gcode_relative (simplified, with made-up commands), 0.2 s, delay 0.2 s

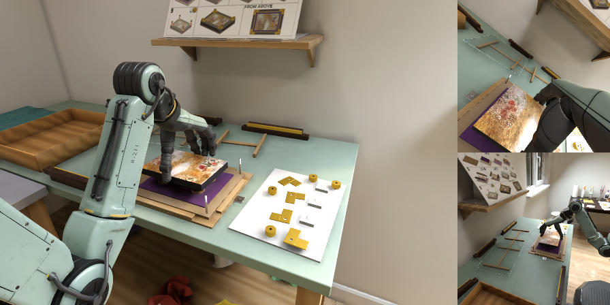R 567 70 71, 1 0 -100, 100 6 1, 115, tips 19 -20 144, 27 121 150, 5 121 150, -16 128 144. Base. Camera 104 -343 411, 76 47 -46, 51 -86 -3

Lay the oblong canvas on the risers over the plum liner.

G91 G1 X0.2 Y0.1 Z-0.5
